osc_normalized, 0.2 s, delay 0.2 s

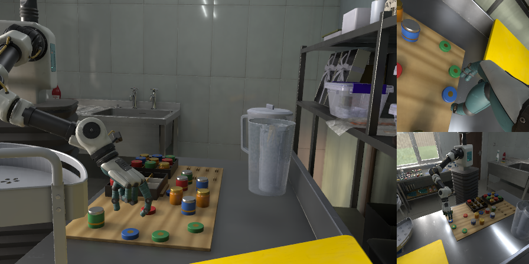R 371 -614 890, 0 0 -100, 89 -46 0, 64, tips 15 7 125, 24 86 126, 6 86 125, -10 40 66, -21 39 60. Base. Camera 370 -1476 1253, 20 96 -18, 98 -20 3

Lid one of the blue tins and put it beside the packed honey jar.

[0.000, 0.000, 0.000, 0.000, 0.000, 0.000, -0.34, 0.000, 0.000, 0.000, 0.000, 0.000, 0.000, 0.000, 0.000, 0.000, 0.000, 0.000, 0.000, 0.000, 0.000, 0.000, 0.000, 0.000, 0.000]
